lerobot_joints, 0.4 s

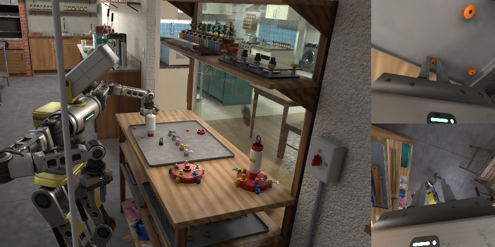R joints 101 93 -97 130 -88 94 -113, 297 -362 101, 0 0 -100, -50 -87 0, 37. L joints 86 106 -100 76 -85 77 -77, 216 675 20, -1 0 -100, -72 -69 0, 16. Torso joints 418. Base. Camera 736 -1314 796, -12 93 -35, 99 15 5
{"right_j1.pos": 101.3, "right_j2.pos": 92.6, "right_j3.pos": -97.0, "right_j4.pos": 129.9, "right_j5.pos": -87.6, "right_j6.pos": 93.6, "right_j7.pos": -112.6, "right_grip.pos": 33, "left_j1.pos": 85.9, "left_j2.pos": 106.0, "left_j3.pos": -100.1, "left_j4.pos": 75.7, "left_j5.pos": -85.5, "left_j6.pos": 77.0, "left_j7.pos": -77.1, "left_grip.pos": 14, "t1.pos": 418.5, "forward.pos": 0.0, "left.pos": 0.0, "turn_left.pos": 0.0}

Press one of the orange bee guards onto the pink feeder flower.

{"right_j1.pos": 101.3, "right_j2.pos": 92.5, "right_j3.pos": -97.0, "right_j4.pos": 129.8, "right_j5.pos": -87.6, "right_j6.pos": 93.6, "right_j7.pos": -112.6, "right_grip.pos": 33, "left_j1.pos": 85.9, "left_j2.pos": 106.4, "left_j3.pos": -88.8, "left_j4.pos": 78.9, "left_j5.pos": -88.0, "left_j6.pos": 87.6, "left_j7.pos": -77.4, "left_grip.pos": 7, "t1.pos": 418.5, "forward.pos": 0.0, "left.pos": 0.0, "turn_left.pos": 0.0}
